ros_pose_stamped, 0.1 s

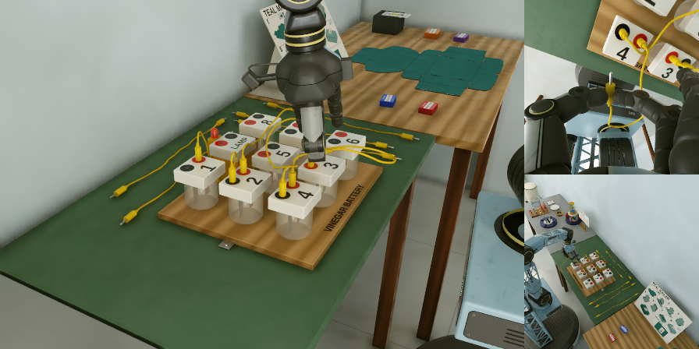R 438 153 206, -13 -10 -99, 29 -96 6, 5, tips 0 -17 158, 30 98 175, 0 11 161, -30 104 172. Base. Camera 215 894 598, 35 -80 -50, -92 -40 0
pose: {position: {x: 0.4382, y: 0.1533, z: 0.2064}, orientation: {x: 0.986, y: 0.142, z: -0.072, w: 0.040}}
gripper: {position: 0.0048}
thumb: {thumb_x: 0.0000, thumb_y: -0.0168, thumb_z: 0.1581}
index: {index_x: 0.0303, index_y: 0.0982, index_z: 0.1746}
middle: {middle_x: 0.0000, middle_y: 0.0113, middle_z: 0.1606}
ring: {ring_x: -0.0303, ring_y: 0.1041, ring_z: 0.1719}
base: {forward: 0.0000, left: 0.0000, turn_left: 0.000}

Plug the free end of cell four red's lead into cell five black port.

pose: {position: {x: 0.4209, y: 0.0921, z: 0.2143}, orientation: {x: 0.984, y: 0.041, z: -0.172, w: 0.031}}
gripper: {position: 0.0000}
thumb: {thumb_x: 0.0000, thumb_y: -0.0088, thumb_z: 0.1537}
index: {index_x: 0.0303, index_y: 0.0962, index_z: 0.1754}
middle: {middle_x: 0.0000, middle_y: -0.0027, middle_z: 0.1526}
ring: {ring_x: -0.0303, ring_y: 0.0983, ring_z: 0.1748}
